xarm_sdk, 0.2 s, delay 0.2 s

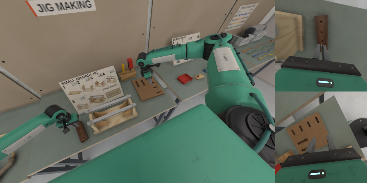R 568 -357 218, -11 -32 -94, -94 35 0, 38. L 511 266 90, 0 0 -100, 2 100 0, 10. Base. Camera 124 -32 766, 55 -27 -79, -43 -90 0
right.set_servo_cartesian([567.6, -357.2, 217.6, -179.7, -19.9, -110.4])
right.set_gripper_position(295)
left.set_servo_cartesian([510.6, 266.3, 90.4, -179.8, 0.2, 178.7])
left.set_gripper_position(74)
base.move(0.0, 0.0, 0.0)

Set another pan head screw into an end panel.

right.set_servo_cartesian([567.7, -357.6, 217.4, -179.7, -19.8, -110.4])
left.set_servo_cartesian([502.4, 200.2, 176.3, -179.9, 0.2, 168.9])
left.set_gripper_position(0)
